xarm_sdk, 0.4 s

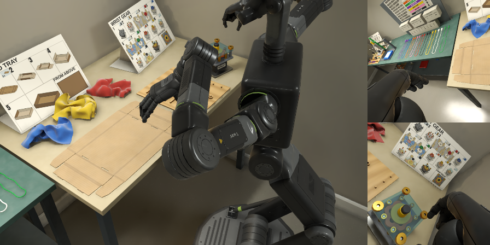R 231 -663 244, 2 -2 -100, 97 -25 2, 33, tips 16 14 124, 15 79 125, 7 44 74, -10 41 66, -22 39 60. L 276 239 387, 0 1 -100, -94 -34 0, 96, tips 15 12 123, 21 -106 124, 4 -106 125, -13 -107 122, -28 -104 102. Base. Camera -34 1056 1069, 23 -74 -64, -96 -27 -3
right.set_servo_cartesian([230.8, -663.3, 244.4, 178.7, 1.0, 75.5])
right.set_gripper_position(290)
right.move_thumb(15.5, 13.8, 124.1)
right.move_index(15.3, 79.1, 125.4)
right.move_middle(6.6, 44.0, 74.0)
right.move_ring(-10.1, 40.7, 66.3)
right.move_little(-21.6, 38.8, 59.6)
left.set_servo_cartesian([276.4, 239.3, 387.0, -179.9, 0.3, -70.0])
left.set_gripper_position(850)
left.move_thumb(15.0, 12.0, 123.1)
left.move_index(21.1, -105.6, 124.2)
left.move_middle(4.0, -106.2, 125.3)
left.move_ring(-12.5, -106.9, 121.5)
left.move_little(-28.1, -104.4, 102.2)
base.move(0.0, 0.0, 0.0)

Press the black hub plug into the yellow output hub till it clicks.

finish()
